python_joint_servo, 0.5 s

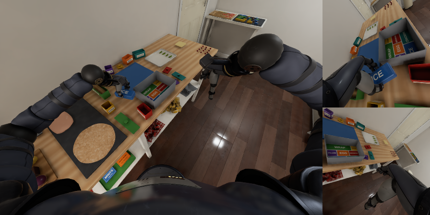R joints 76 59 -56 135 64 -98 67, 446 -210 250, 0 0 -100, 100 0 0, 96, tips 15 -12 123, 21 106 124, 4 106 125, -13 107 122, -28 104 102. L joints 52 48 -51 111 49 -75 34, 555 187 117, 0 0 -100, -95 31 0, 43, tips 15 -18 124, 23 -76 125, 6 -76 125, -10 -42 56, -22 -42 51. Torso joints 709. Base. Camera 122 -3 570, 57 -3 -82, -5 -100 0
right.servo_j([1.322, 1.036, -0.985, 2.359, 1.121, -1.705, 1.162])
right.gripper.move(0.096)
right.move_thumb(0.015, -0.012, 0.123)
right.move_index(0.021, 0.106, 0.124)
right.move_middle(0.004, 0.106, 0.125)
right.move_ring(-0.013, 0.107, 0.122)
right.move_little(-0.028, 0.104, 0.102)
left.servo_j([0.902, 0.833, -0.897, 1.942, 0.853, -1.309, 0.595])
left.gripper.move(0.043)
left.move_thumb(0.015, -0.018, 0.124)
left.move_index(0.023, -0.076, 0.125)
left.move_middle(0.006, -0.076, 0.125)
left.move_ring(-0.010, -0.042, 0.056)
left.move_little(-0.022, -0.042, 0.051)
torso.move(0.709)
base.move(0.000, 0.000, 0.000)

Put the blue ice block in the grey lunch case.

right.servo_j([1.322, 1.036, -0.985, 2.360, 1.121, -1.704, 1.163])
left.servo_j([0.996, 0.606, -0.945, 1.925, 0.616, -1.650, 1.011])
left.gripper.move(0.028)
left.move_thumb(0.016, -0.039, 0.119)
left.move_index(0.022, -0.064, 0.123)
left.move_middle(0.006, -0.065, 0.122)
left.move_ring(-0.010, -0.042, 0.057)
